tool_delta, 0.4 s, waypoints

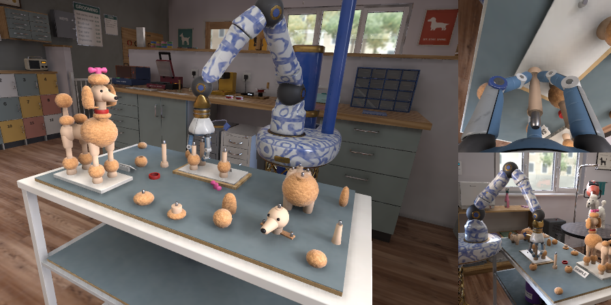R -84 328 943, 2 100 -1, -44 0 -90, 11, tips 0 -14 146, 12 6 145, -11 5 145. Base. Camera 385, 2 31 95, 100 -5 0

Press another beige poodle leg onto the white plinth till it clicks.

R500500500501500500513t500492500i507504501m493504501
